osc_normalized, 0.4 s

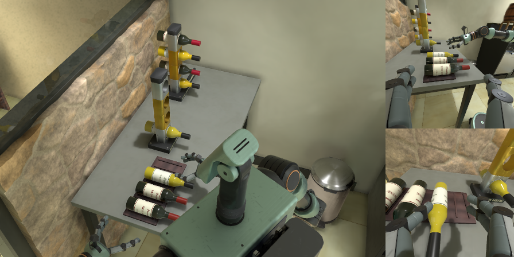R 519 -266 110, 86 32 -39, 41 -89 18, 64, tips 0 -41 145, 12 40 147, -12 40 147. L 442 107 134, 19 -96 -19, -98 -20 1, 126, tips 0 75 145, 12 -74 147, -12 -74 147. Base. Camera -246 413 1327, 51 -50 -70, -70 -72 0

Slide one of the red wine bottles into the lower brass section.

[-0.239, 0.504, -0.102, 0.078, 0.047, -0.004, -0.02, 0.000, 0.000, 0.000, 0.000, 0.000, 0.000, 0.000, 0.000, 0.000, 0.000, 0.003, 0.000, 0.000, 0.000, 0.000, -1.00, 0.000, 0.000, 0.000, 0.000, 0.000, 0.000, 0.000, 0.000, 0.000, 0.000, 0.000, 0.000]
